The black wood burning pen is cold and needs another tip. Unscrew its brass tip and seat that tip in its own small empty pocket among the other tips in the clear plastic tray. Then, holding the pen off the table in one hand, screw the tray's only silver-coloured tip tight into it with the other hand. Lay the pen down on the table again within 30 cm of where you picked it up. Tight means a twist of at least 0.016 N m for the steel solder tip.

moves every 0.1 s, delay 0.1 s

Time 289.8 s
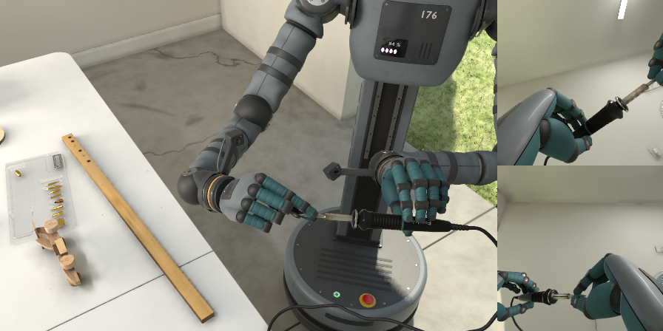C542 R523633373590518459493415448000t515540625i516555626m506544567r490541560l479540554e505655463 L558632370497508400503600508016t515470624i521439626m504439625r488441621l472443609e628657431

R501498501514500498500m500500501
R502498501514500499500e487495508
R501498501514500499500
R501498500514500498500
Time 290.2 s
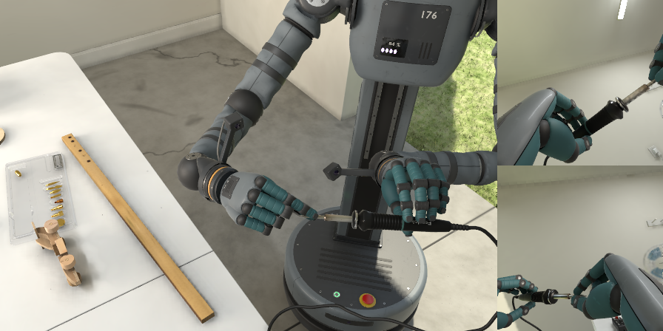C542 R523633373590524465491430429000t514540624i516555626m506544568r490541560l479540554e498653468 L558632370497509400503600508016t515470624i521439626m504439625r488441621l472443609e628658431

R501499500514500498500
R501499500513500499500
R501499501511500499500 Lt502480493m500504498r500502499
R501499501509500499500
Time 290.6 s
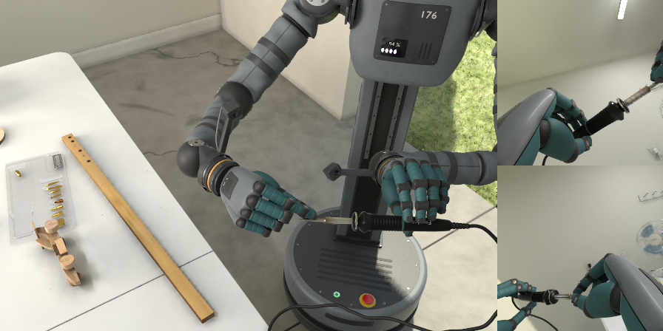C542 R523633373591528469490444418000t515543624i516553625m506544568r490541560l479540554e495651469 L558632370497509400503600508016t515470624i521440626m504439625r488441621l472443609e628658431

hold
R501499501501501500500
hold
hold
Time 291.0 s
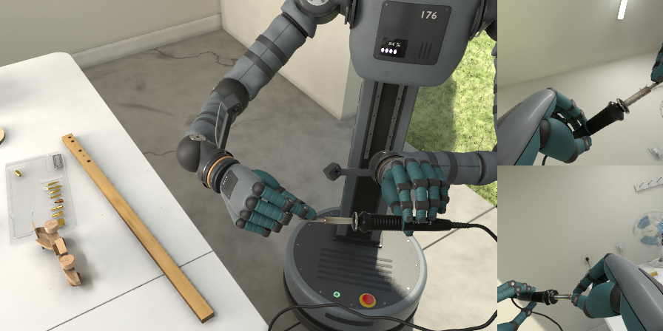C542 R523633373591529470488450414000t515543624i516553625m506544568r490541560l479540554e493649470 L558632370497508400503600508016t515470624i521439626m504439625r488441620l472443609e628658431

hold
Rt500501500i500498500m500500501r500500501l500500501
Rt500496500i500503500m500500502r500500502l500500502
Rt500490500i499508500m500500505r500498503l501498503
Rt500488500i499510500m500500505r500498503l501498503
Rt500491501m500499504r500499503l500499503
Rm500500502
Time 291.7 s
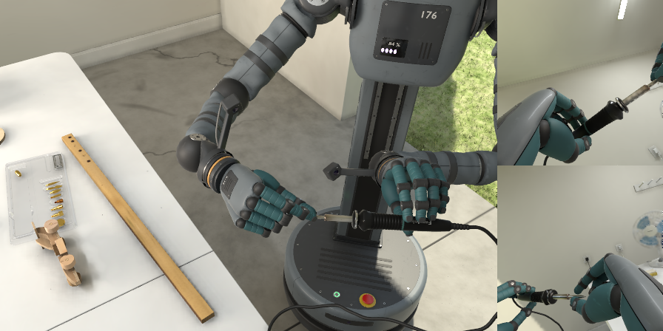C542 R523633373591529471488450414004t515534624i516561625m506544573r490539564l479538558e493649470 L558632370497508400503600508016t515470624i521439626m504439625r488441620l472443609e628658431

hold
Rr500501501
R502499501500501502500r500501501
R502499501499502504500
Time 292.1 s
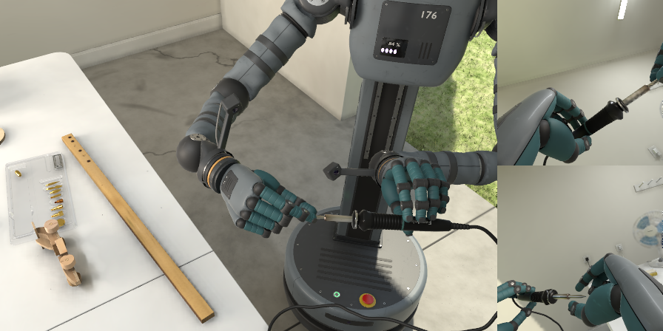C542 R523633373591530470488450414008t515531625i516563625m507544574r490540565l478539559e493649470 L558632370497508400503600508016t515470624i521439626m504439625r488441620l472443609e628658431

R502499501498504508500
R503498502498507512500
R503497503498509514500
R503497503498509514500e486488511
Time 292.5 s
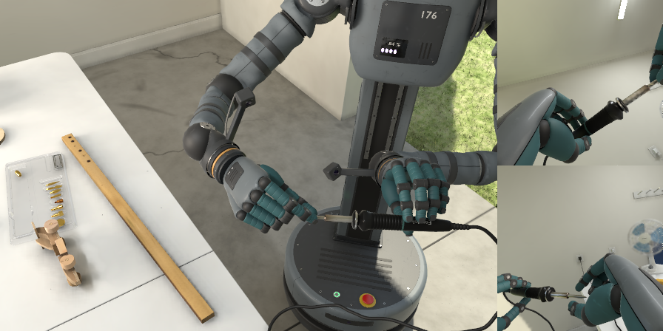C542 R523633373581543461489445417008t515531625i516563625m507544574r490540566l478539559e489647474 L558632370497508400503600508016t515470624i521439626m504439625r488441620l472443609e628658431

R503498502498509514500
R503498502497510514500
R504497502497510514500
R505497503498509514500
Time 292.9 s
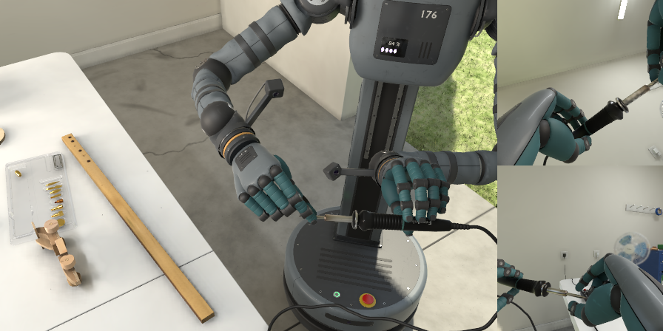C542 R523633373566556450489441420008t515531625i516563625m507544574r490540566l478539559e484642478 L558632370497508400503600508016t515470624i521439626m504439625r488441620l472443609e628657431

R505498503498509513500
R505498503497510513500
R505499502497511513500
R504499501497511513500
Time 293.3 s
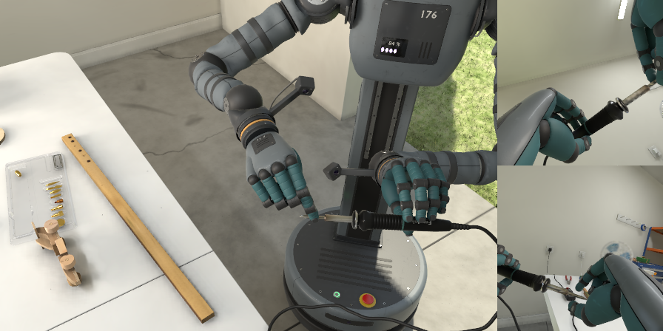C542 R525633374543566438490435424008t515531625i516563625m507544574r490540566l478539559e483642480 L558632370497508400503600508016t515470624i521439626m504439625r488441620l472443609e628657431

R503499501497512513500
R504499502497512513500
R504499502497510511500
R503499501498508509500
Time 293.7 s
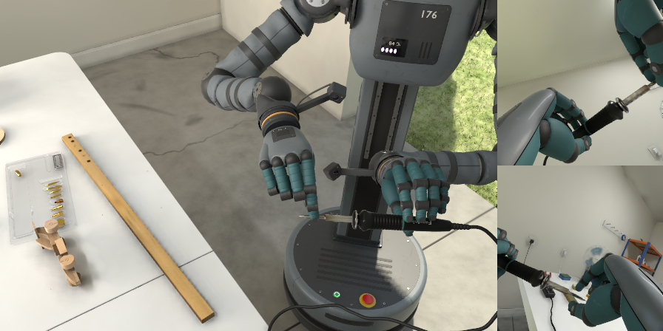C542 R525633374519569430490430429008t515531625i516563625m507544574r490540566l478539559e489649477 L558632370497509400503600508016t515470624i521439626m504439625r488441620l472443609e628657431

R502499501499505506500
hold
hold
hold
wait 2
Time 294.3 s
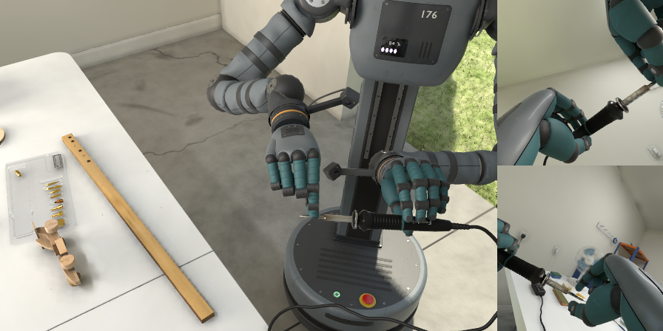C542 R525633374513569429491429430008t515531625i516563625m507544574r490540566l478539559e490650476 L558632370497508400503600508016t515470624i521439626m504439625r488441620l472443609e628657431

hold
R501499500
hold
Lt504480493i499511496m500505499r501502500
hold
R501499501
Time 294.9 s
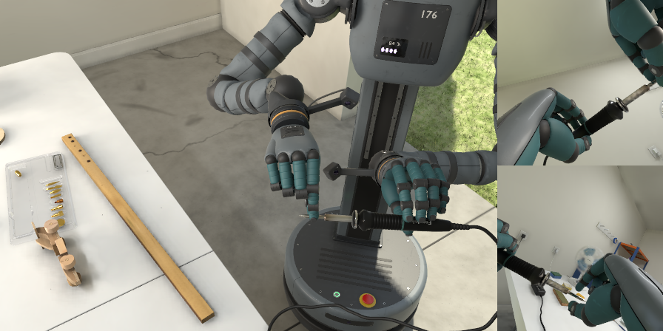C542 R525633373513569429491429430008t515531625i516563625m507544574r490540566l478539559e490650475 L558632370497508400503600508015t515469624i521439626m504439626r488441621l472443609e628657431

hold
hold
hold
R501498501500500501500
hold
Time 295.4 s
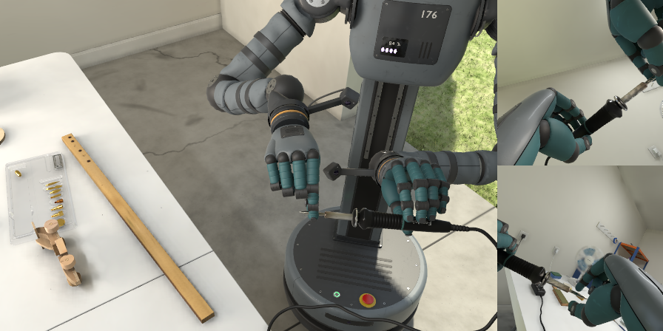C542 R525633373512569429491429430008t515531625i516563625m507544574r490540566l478539559e490650475 L558632370497508400503600508015t516469624i521439626m504439626r489441621l472443609e628657431

R501498501500500501500
hold
R501499501500500501500t500503499
Rt500507498i500495499m500500498r500500499l501501499 Lt502480494m500505498
Rt500502500i500499500m499500500r500500501l501500500
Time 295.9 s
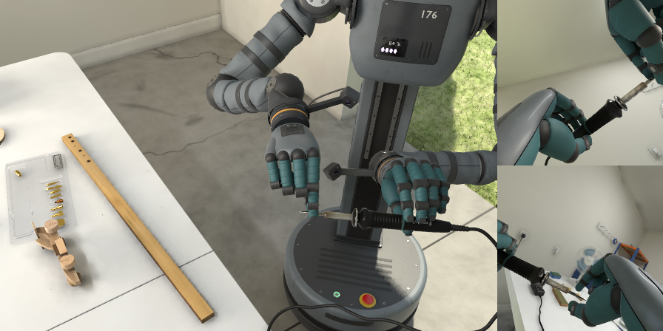C542 R524632373512569429492429430006t515532624i516563625m507544574r490540566l478539559e490649475 L558632370497508400503600508015t516469624i521439626m504439626r489441621l472443609e628657431

Rt500501500i500499500r500500501
Rt500504499i500496499m500500498r500500498l500500499
Rt500500499i499500500m501500500r500500499l500500501
Rt500504499i500496499m500500499r500500499l500500499
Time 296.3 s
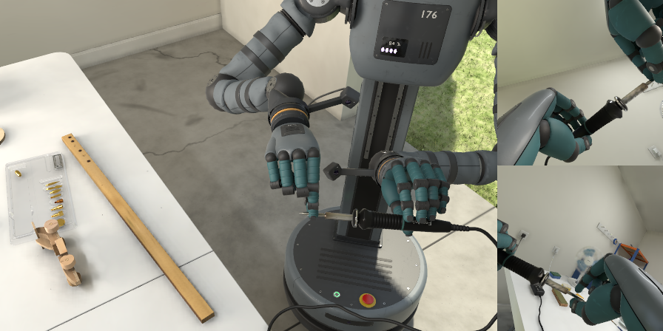C542 R524632373512569429492429430000t515536623i516559625m507544573r490540565l479539559e490649475 L558632370497508400503600508015t515469624i520439626m504439626r489441621l472443609e628657431

Rt500496501i500502501m500500502r500500501l500500501
Rr500500501
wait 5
Rt500504500i500495500
hold
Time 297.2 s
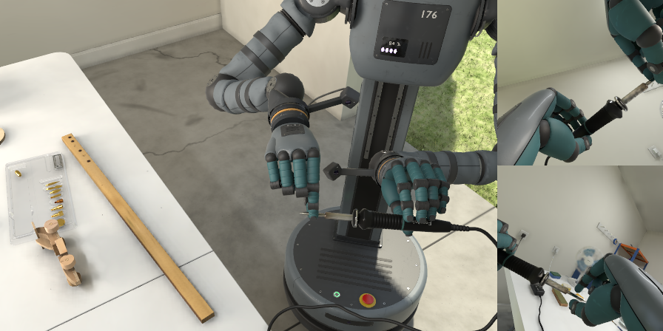C542 R524632373512569429492429430004t515533624i516561625m506544575r490540566l478539559e490649475 L558632370497508400503600508015t515469624i520439626m504439626r489441621l472443609e628657431

Rt500504500i501495500
Rt500504500i501495500
Ri501495500
Rt500501500
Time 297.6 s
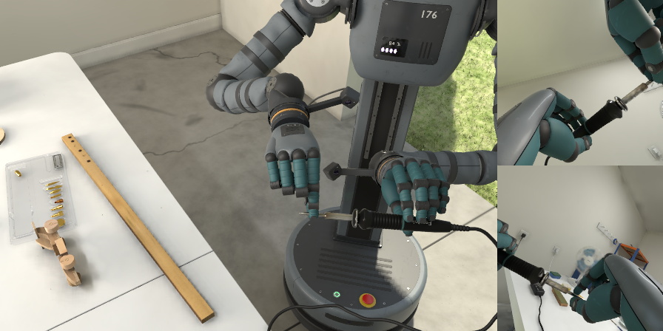C542 R524632373512569429492429430000t515537624i517555626m506544575r490540566l478539559e490649475 L558632370497508400503600508015t515469624i520439626m504439626r489441621l472443609e628657431

Rt500504499i500495498m500500499
Rt501508497i501491496m500500497r500500497l501500497
Rt501509497i501493497
Rt501511497i502491497m500500497r500500497
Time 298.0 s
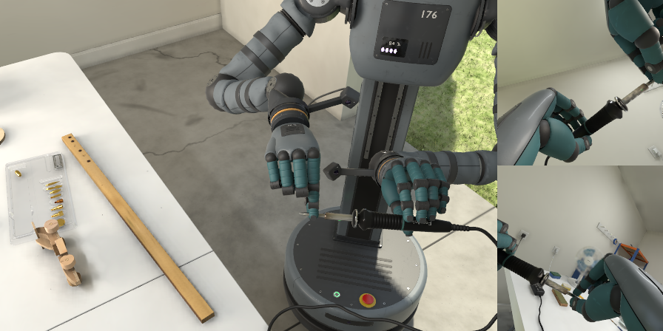C542 R524632373512569429492429430000t515538624i516553625m506544573r490540564l479539558e490649475 L558632370497508400503600508015t515469624i520439626m504439626r489441621l472443609e628657431

Rm500500497r500500497l501501497
Rt500509497m500500497
Rm500500497r500500497
Rt501515494i502483493m500500497r500500497l500500498
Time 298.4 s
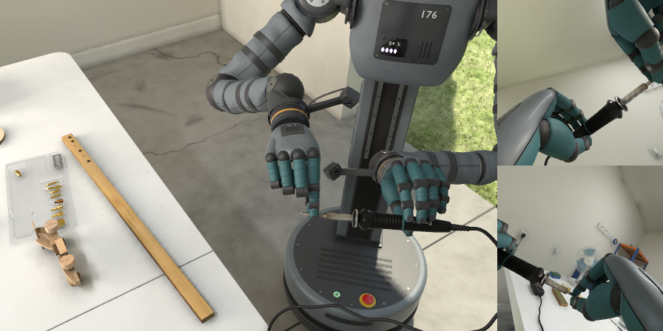C542 R524632373512569429492429430000t515539624i517554626m506544569r490540561l479540555e490649475 L558632370497508400503600508015t515469624i520439626m504439626r489441621l472443609e628657431

Rt503524489i504474487m500500497r500501498
Rt503527487i505472485m500500497r500501498l500501498
Rt503527487i506472485m500500497
Rr500501498
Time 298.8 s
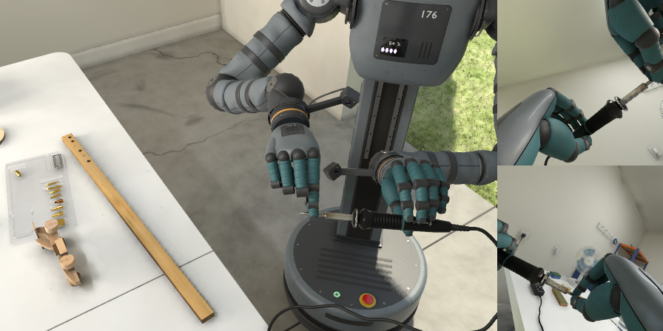C542 R524632373512569429492429430000t515540624i517553626m506544565r490541558l479540553e490649475 L558632370497509400503600508015t515469624i520439626m504439626r489441621l472443609e628657431

Rm500501498l500501499
Rr499501499
hold
Lt501480493m501506497r499502499
R501499501502500500500r500501499
R501499500505500500500
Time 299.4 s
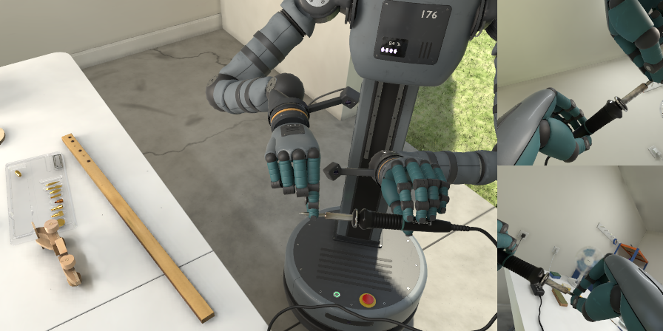C542 R524632374512569429492429430000t515540624i516553626m506545563r490542557l478542551e490649475 L558632370497509400503600508015t515469624i520439626m504439626r488441621l472443609e628657431

R501498499508500499500
R501497499511500499500
R501497499513500499500
R501498499514500498500
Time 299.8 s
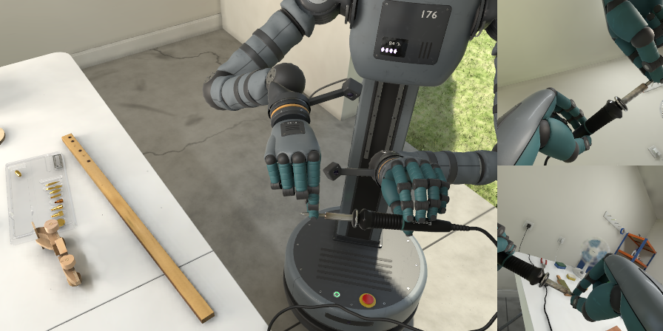C542 R524632373513580441491442419000t515540624i516553626m506545563r490542556l478542551e489643469 L558632370497509400503600508015t515469624i520439626m504439626r487441621l472443609e628657431

R501498499514500498500
R501498499514500499500
R501498499512500499500
R501498499509500499500
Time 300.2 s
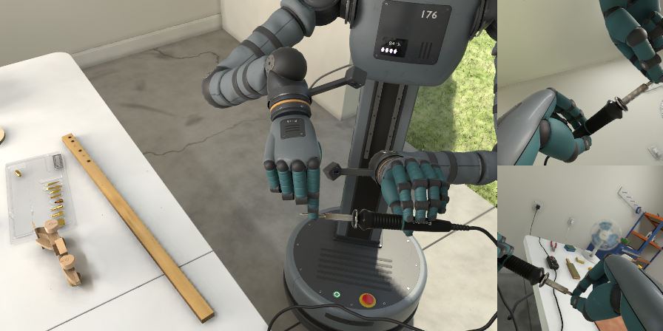C542 R524632373515589457489458410000t515540624i516553626m506545563r490542556l478542551e489638463 L558632370497509400503600508015t515469624i520439626m504439626r487441621l472443609e628657431

R501499500506500499500t503523489i505476487
R501499501
hold
hold
Rt506520491i505478488m500500501
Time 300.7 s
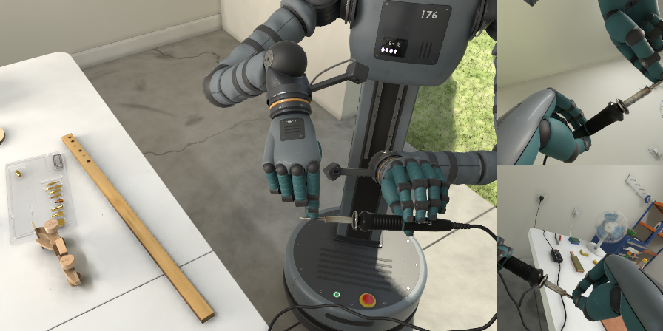C542 R524632373516592464489465407000t512543622i517550625m506545563r490542556l478542551e490635459 L558632370497508400503600508015t514470624i520440625m504439626r487440621l472443609e628657431

Rt505507497i502491495m500499505r500499502l500500502 Lt504480494i500510497
Rt503492501i499508500m500498508r500498505l501498504
Rt502487502i498513501m500499506r500498509l501498505
Ri498512501l500499503
Rt500492501i499508501m500500502l500500502
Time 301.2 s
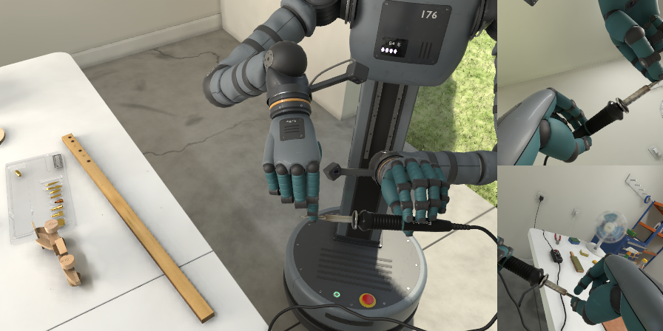C542 R524632373516592464489465407005t514533624i515561625m506544570r490540564l479540556e490635459 L558632370497508400503600508016t515470624i521439626m504439626r487441621l472443609e628657431

Rm500500502r500500502l500500502
Rm500500502
R501500501498500501500m500500502l500500502
R501501502495500501500m500500502
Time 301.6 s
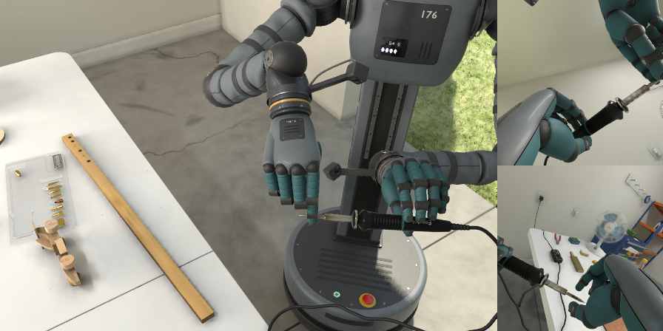C542 R524632373516592463489465407009t515530624i515564626m507544573r490540566l478540558e490635459 L558632370497508400503600508016t515470624i521439626m504439626r487441621l472443609e628657431

R501501503491501501500t501501500
R502500503487501502500l501499501e495511515
R502500503485500503500t500501500
R502501503485500503500
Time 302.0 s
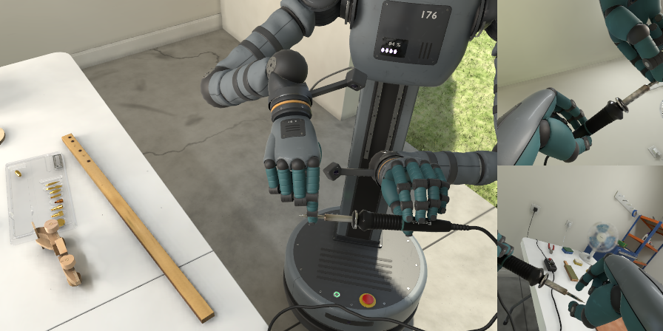C542 R524632373513584447490448415009t515530624i515564626m507543574r490540566l479539560e488640466 L558632370497509400503600508016t515470624i521439626m504439626r487441621l472443609e628658431

R502501503484501503500
R502501503484501503500
R502501503486500503500
R502501503489500502500
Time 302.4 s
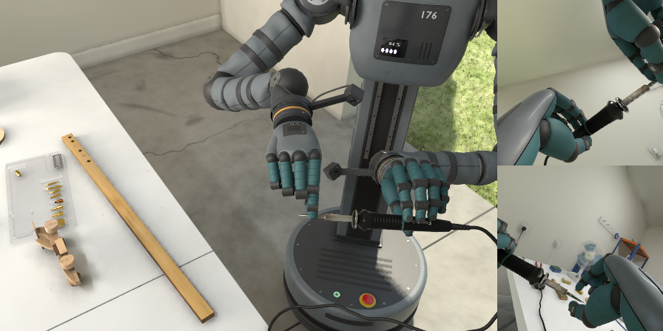C542 R524632373509572431491431428008t515531624i515564626m507543574r490540566l479539560e489646472 L558632370497508400503600508016t515470624i521439626m504439626r487441621l472443609e628658431

R501500502494500501500
R501500501498500500500
hold
hold
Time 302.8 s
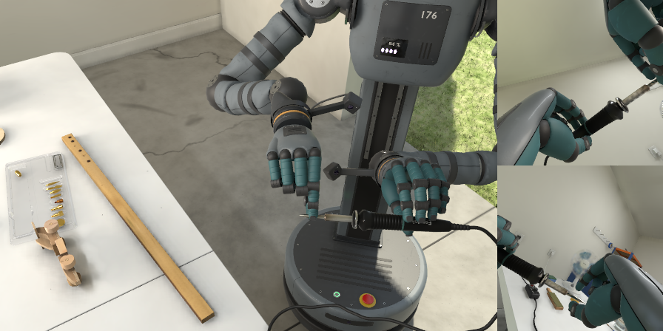C542 R524632373508566425492426434008t515531624i515564626m507543574r490540566l479539560e490650476 L558632370497508400503600508016t515470624i521439626m504439626r487441621l472443609e628658431

Ri500499500
Rt501505499i501495499m500500499r500500499l500500499
Rt500501500i500498500m499500500r500501500l499500500
Rt500501500i500498500l500501500
Rt500504499i500495499m500500498r500501498l500500499
Rt500499500i500499500m500500501r500499500l501500500
Rt500504499i500496499m500500499r500500499l500500499
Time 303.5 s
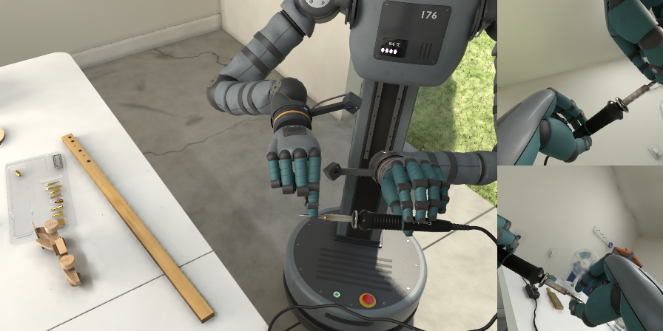C542 R524632373508566425492426433004t515533624i516560625m506543574r490541566l479539559e490650476 L558632370497508400503600508016t515470624i521439626m504439626r487441621l472443609e628658431

Rt500498501i500504501m500500501r500500501l500500501
hold
Rm500500501r500500501
hold
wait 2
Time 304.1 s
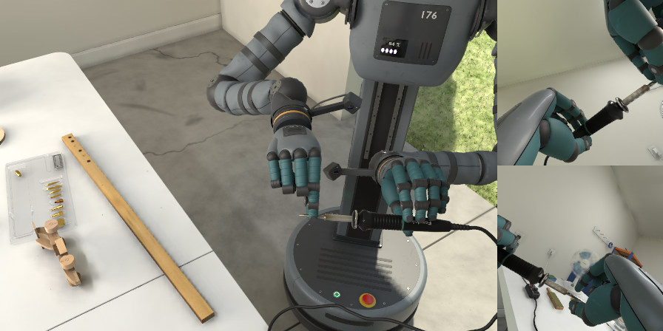C542 R524632373508566425492426433005t515533624i516562626m506544574r490540566l478539560e490650476 L558632370497508400503600508016t515470624i521439626m504439626r487441621l472443609e628658431

hold
R502501500
R502502500
R501502500
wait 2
